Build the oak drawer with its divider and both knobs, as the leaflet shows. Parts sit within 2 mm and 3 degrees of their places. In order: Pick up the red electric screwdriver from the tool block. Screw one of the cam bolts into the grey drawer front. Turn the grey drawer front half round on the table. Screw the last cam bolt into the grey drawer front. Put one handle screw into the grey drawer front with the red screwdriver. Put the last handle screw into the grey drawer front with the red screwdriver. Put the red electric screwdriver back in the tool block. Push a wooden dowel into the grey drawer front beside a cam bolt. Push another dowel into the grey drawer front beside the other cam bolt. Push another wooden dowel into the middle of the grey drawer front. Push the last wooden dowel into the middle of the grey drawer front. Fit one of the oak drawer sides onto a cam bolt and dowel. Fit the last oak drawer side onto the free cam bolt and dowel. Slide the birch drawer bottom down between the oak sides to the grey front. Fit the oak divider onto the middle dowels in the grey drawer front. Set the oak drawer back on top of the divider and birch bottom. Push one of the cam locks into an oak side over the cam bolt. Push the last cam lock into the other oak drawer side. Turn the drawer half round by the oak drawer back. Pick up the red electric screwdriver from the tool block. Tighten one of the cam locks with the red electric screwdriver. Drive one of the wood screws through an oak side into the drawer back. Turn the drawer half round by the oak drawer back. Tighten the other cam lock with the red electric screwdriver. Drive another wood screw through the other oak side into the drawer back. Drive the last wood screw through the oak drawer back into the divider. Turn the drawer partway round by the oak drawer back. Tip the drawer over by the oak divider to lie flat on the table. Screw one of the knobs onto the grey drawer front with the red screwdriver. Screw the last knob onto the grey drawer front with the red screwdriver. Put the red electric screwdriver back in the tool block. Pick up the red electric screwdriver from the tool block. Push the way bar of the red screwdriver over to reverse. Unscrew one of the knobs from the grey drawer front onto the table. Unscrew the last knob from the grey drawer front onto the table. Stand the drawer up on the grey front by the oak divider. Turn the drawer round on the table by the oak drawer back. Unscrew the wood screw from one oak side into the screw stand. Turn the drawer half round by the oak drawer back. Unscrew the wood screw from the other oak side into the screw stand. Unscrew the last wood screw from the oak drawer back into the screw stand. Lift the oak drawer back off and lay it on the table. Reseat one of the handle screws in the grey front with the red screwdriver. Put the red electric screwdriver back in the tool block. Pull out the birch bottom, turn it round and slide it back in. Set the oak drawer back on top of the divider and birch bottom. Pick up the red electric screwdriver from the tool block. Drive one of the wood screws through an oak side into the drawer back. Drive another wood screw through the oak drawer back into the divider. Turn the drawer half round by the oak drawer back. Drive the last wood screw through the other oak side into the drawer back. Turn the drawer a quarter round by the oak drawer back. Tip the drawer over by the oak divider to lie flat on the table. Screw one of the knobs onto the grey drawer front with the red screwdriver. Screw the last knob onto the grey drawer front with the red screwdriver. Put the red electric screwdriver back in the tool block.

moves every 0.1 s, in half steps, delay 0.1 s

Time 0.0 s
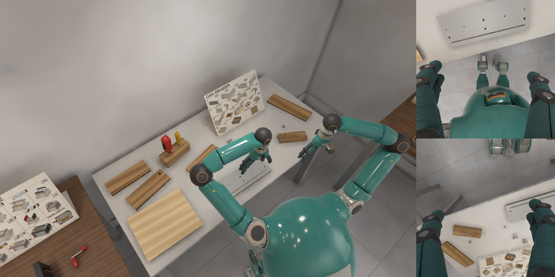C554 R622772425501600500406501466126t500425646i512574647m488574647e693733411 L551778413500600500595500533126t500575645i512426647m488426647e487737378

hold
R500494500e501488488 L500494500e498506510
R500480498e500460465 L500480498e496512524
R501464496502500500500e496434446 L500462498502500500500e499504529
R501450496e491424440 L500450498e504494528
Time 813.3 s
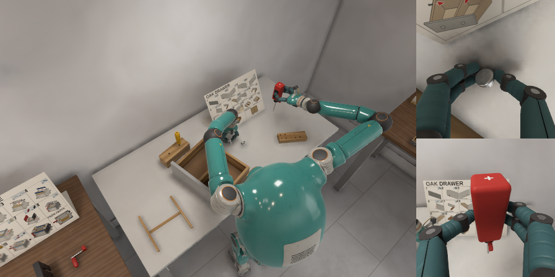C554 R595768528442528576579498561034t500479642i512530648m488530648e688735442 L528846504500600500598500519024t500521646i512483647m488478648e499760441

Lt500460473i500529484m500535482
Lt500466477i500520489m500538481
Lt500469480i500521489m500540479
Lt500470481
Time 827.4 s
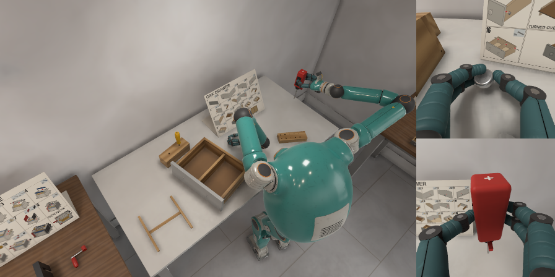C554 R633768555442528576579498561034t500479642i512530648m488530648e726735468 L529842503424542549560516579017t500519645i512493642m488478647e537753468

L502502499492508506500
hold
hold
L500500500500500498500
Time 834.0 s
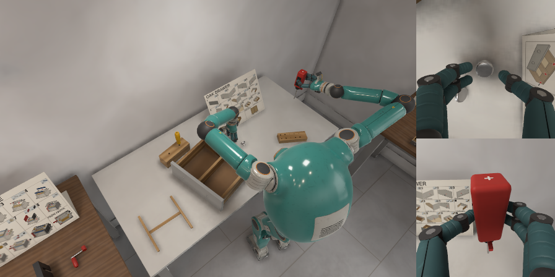C554 R633768555442528576579498561034t500479642i512530648m488530648e726735469 L529841503500600500462500593038t500528645i512473646m488472646e492752446

L500520500
Lm500499500
hold
hold
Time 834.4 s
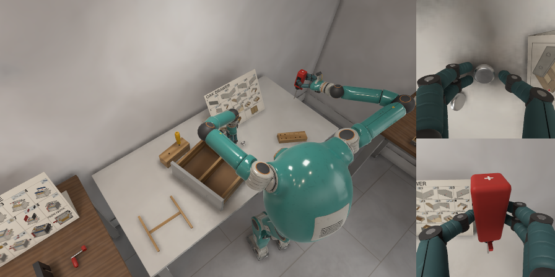C554 R633768555442528576579498561034t500479642i512530648m488530648e726735469 L529845503500600500462500593039t500529645i512472646m488473646e492754446

hold
hold
L500498498
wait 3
Lt500492500i500508500m500508500
Lt500489500i500512500m500511500
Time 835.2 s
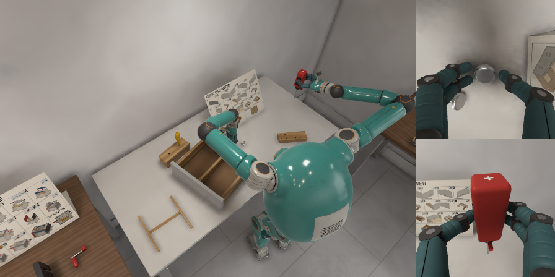C554 R633768555442528576579498561034t500479642i512530648m488530648e726735469 L529845503500600500462500593039t500529645i512472646m488472646e492754446

Lt500489500i500512500m500511500
Lt500497499i500503499m500502499
Lt500484493i500511495m500511496
Lt500471484i500522490m500521490
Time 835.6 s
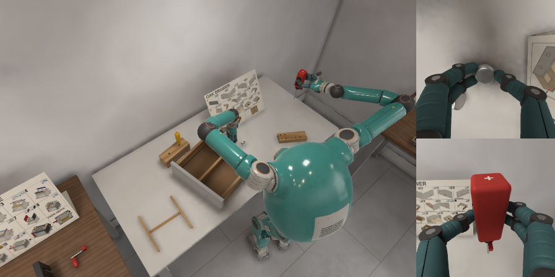C554 R633768555442528576579498561034t500479642i512530648m488530648e726735468 L529845503500600500462500593024t500521646i512480647m488481647e492754446

Lt500466480i500527488m500527488
Li500527488
Lt500467481i500528487m500528487
Lt500468482i500529487
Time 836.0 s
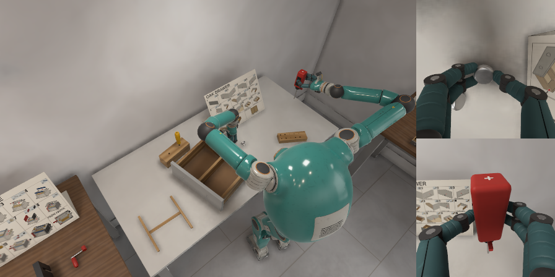C554 R633768555442528576579498561034t500479642i512530648m488530648e726735469 L529845503500600500462500593020t500518643i512480646m488481646e492754446

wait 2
L500492500
L500480500
L500464500e499474498
L500458500
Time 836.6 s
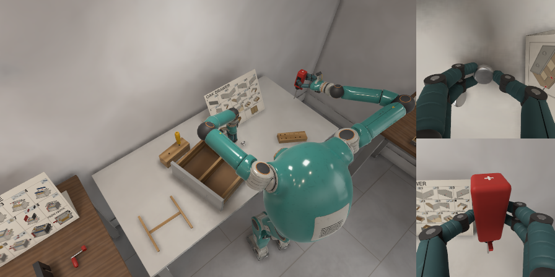C554 R633768555442528576579498561034t500479642i512530648m488530648e726735469 L529842503500600500462500593020t500518643i512480646m488481646e492753446

L498462500
L498472500
L500486500
hold
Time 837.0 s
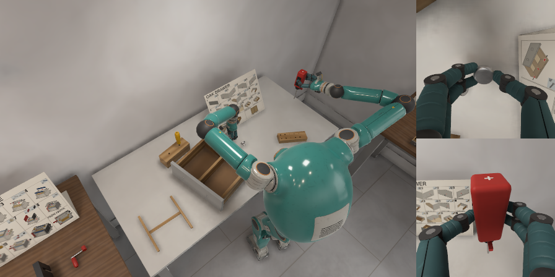C554 R633768555442528576579498561034t500479642i512530648m488530648e726735468 L529835503500600500462500593020t500518643i512480646m488481646e491748445

hold
R500484500 L500484500
R500464500 L500466500
R500436500 L500438500
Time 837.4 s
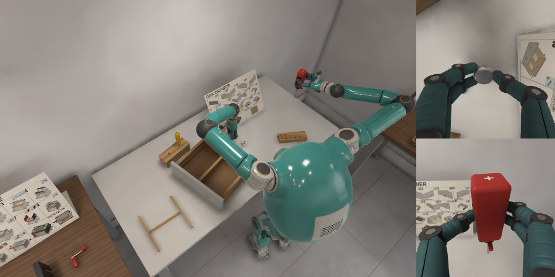C554 R633766555442528576579498561034t500479642i512530648m488530648e726735468 L529833503500600500462500593020t500518643i512480646m488481646e491747445

R500416500 L500418498e501454488
R500406500 L500408500
R500410500 L500412500
R500434500500500500500 L500436500
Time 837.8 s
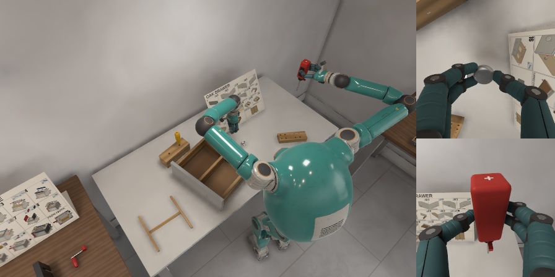C554 R633748555442528576579498561034t500479642i512530648m488530648e726732466 L529815503500600501462500593020t500518643i512480646m488481646e491739442

R498454500 L500456502
R500478500 L498480500
hold
hold
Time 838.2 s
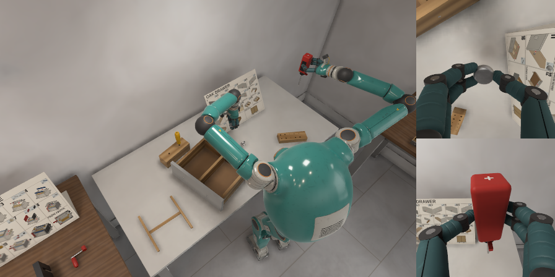C554 R633740555442529576579498561034t500479642i512530648m488530648e726732466 L529808503500600500462500593020t500518643i512480646m488481646e490735440

hold
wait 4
B501502503
B503508512
B505516524
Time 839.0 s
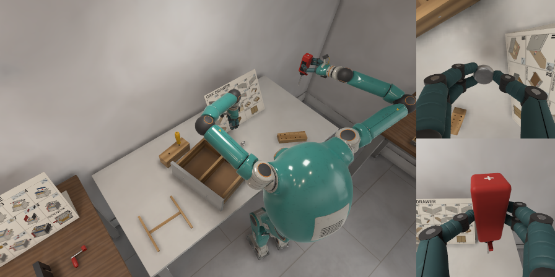C554 R632741555442528576579498561034t500479642i512530648m488530648e725732467 L528808503500600500462500593020t500518643i512480646m488481646e490735440

B507523536
R492498498 L494500499 B509529544
B510532549
B510531549
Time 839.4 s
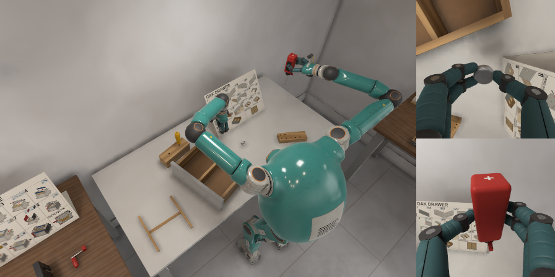C554 R607741556434528570573498569034t500479642i512530648m488530648e708732477 L509808494500600500453500588020t500518643i512480646m488481646e477735427

Lt500469483i500529486 B509529545
B508525539
B506518528
B503509515
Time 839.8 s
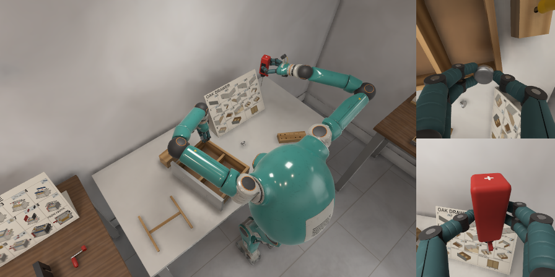C554 R572741553426529561563498578034t500479642i512530648m488530648e684732488 L483808478500600500442500581020t500518644i512481646m488481646e461735408

hold
hold
hold
hold
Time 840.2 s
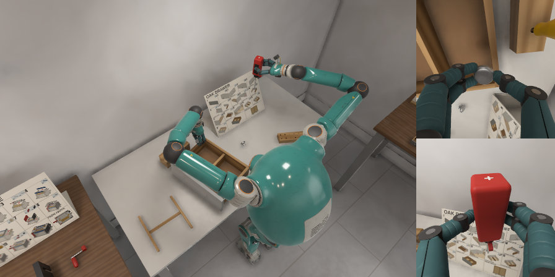C554 R566741552424528559561498579034t500479642i512530648m488530648e679732490 L479807475500600500440500580020t500518644i512481646m488481646e458735404

hold
hold
hold
R491508488494504499500 L500482500
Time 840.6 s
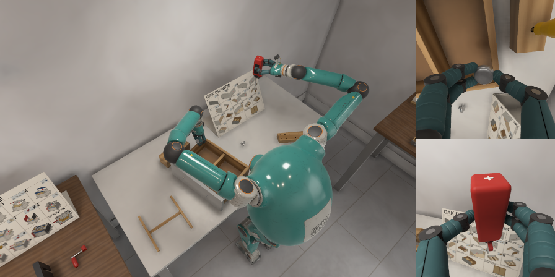C554 R566741552424528559561498579034t500479642i512530648m488530648e679732490 L479808475500600500440500580020t500518644i512481646m488481646e458735404

R477520474486510499500 L498460500
R458536453474518498500 L496432499
R443550437464526496500 L488416497501498504500
R433558427458530494500 L464424496505492515500e508458483
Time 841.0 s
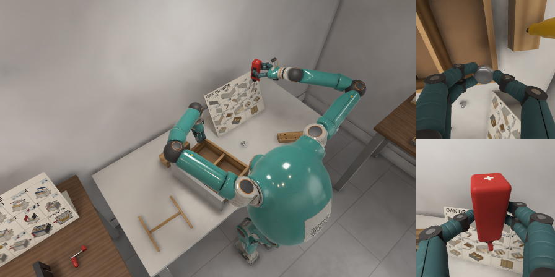C554 R561746547429536561566506575034t500479642i512530648m488530648e675732494 L479800475500600500440500580020t500518644i512481646m488481646e459732403

R431562424456532496500 L434446493508488529500e505460477
R433564425456532496500 L407472486509482539500e499474471
R435560427458530494500 L389492482512480546500e494486472
R434560429458530494500 L385496483513480548500e494490474
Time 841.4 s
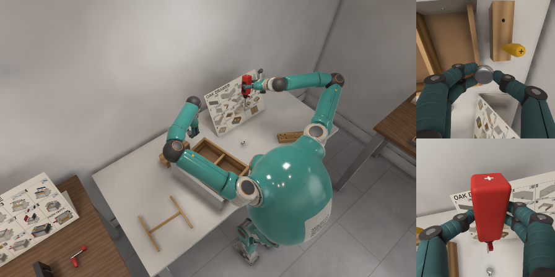C554 R547760531444557560582524553034t500479642i512530648m488530648e652734510 L465787473481598504434484574020t500518644i512481646m488481646e459724398

R433564427456532496500e366508530 L389494482513480548500e495496476
R433566427456532496500e371510517 L392484477513480548500e494496474
R433562427456532496500t500538476e377514506 L396468471515482551500e495492470
R433564425456532496500e384522497 L400460464516484553500e493492468
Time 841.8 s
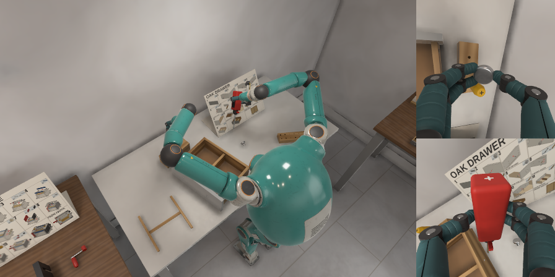C554 R535772517458575551591532527034t500479642i512530648m488530648e624736517 L443786470451587508434457562020t500518644i512481646m488481646e458723392

R433564425456532496500 L402456461514486555500
R432562429456530496500 L406446462515488557500
R434566429454530495500 L411444459515488557500
R434564429456530496500 L424434457515492557500
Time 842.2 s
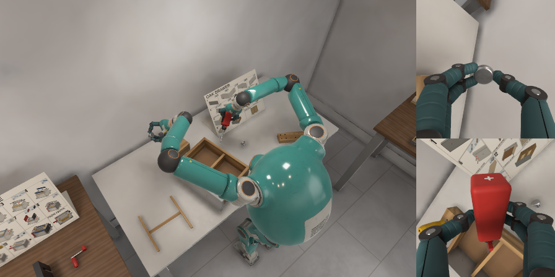C554 R520786501471590533594533494034t500479642i512530648m488530648e600742516 L420776462421560509451428548020t500518644i512481646m488481646e456722385

R436562430458530496500 L434426456513496559500
R436562430458530496500 L443420454512498562500e495500468
R436564430456532496500 L449416453512500564500e497500470
R436562432458530496500 L464414459512504564500
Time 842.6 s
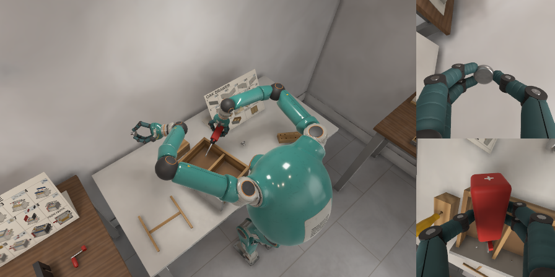C554 R504803483480598504589520460034t500479642i512530648m488530648e584754511 L402759452402515509489407536020t500518644i512481646m488481646e454723377

R443560437462528497500 L482422463508508561500e490518463
R458542453471520499500 L495424468504512561500e487528452
R474526469482512500500 L505428470502516560500t500469484m500529486e488532448
R487508487492506500500 L518430475500520562500e488536444
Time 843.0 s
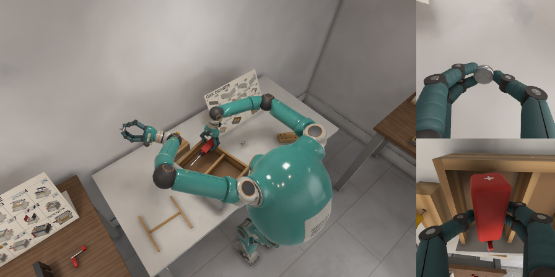C554 R492816470481596480579503439034t500479642i512530648m488530648e574766504 L397741444406470514533410529020t500518644i512481646m488481646e453726368

L531444481498524561500e493530449
L540458487493528558500e497526450
L549470493489530557500e501520453
L555482494485532554500e502520455
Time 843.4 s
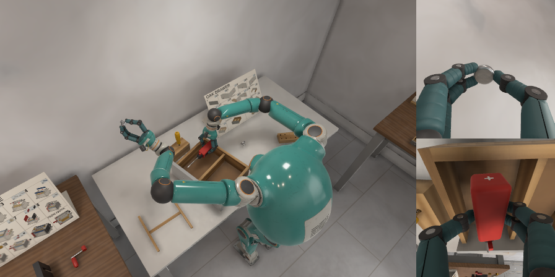C554 R491817468481596477578501437034t500479642i512530648m488530648e573767503 L403728440431433529572434521020t500518644i512481646m488482645e451732357

L558498497482534551500e504518456
L563516496476536548500e506516458
L566532499473538545500e507514463
L569546496470538542500e509512463
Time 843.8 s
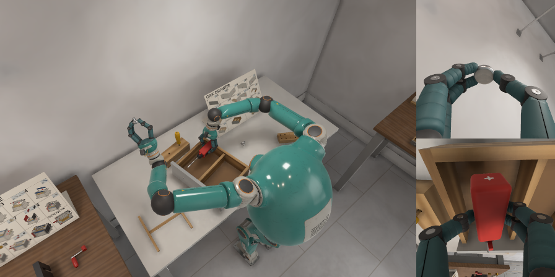C554 R491817468481596478578501437034t500479642i512530648m488530648e573767503 L416727439469420551595468507020t500518644i512481646m488482645e452736347

L565562493466538541500e508512467
L561574486463538536500
L556586480460538532500
R502500499498500500500 L553596475456538531500
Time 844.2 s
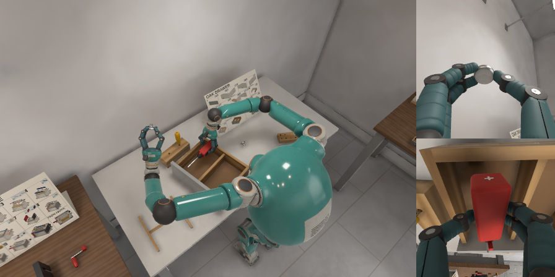C554 R491816468481596478578501437034t500479642i512530648m488530648e573767503 L431739438509431572599496484020t500518644i512481646m488482645e454738340

R500498500 L550596471456536529500
L542598463457532525500
L536602453458530521500
L529600445457528519500
